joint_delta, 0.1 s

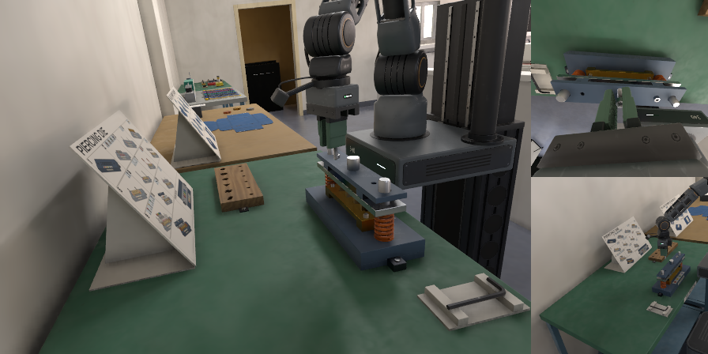R joints -41 14 115 -1 50 -153, 359 258 196, 1 0 -100, 26 -97 1, 12. Torso joints 569. Base. Camera 592 870 371, -14 -93 -34, -98 19 -11

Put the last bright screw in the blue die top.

R440523465504514416488 B500500500
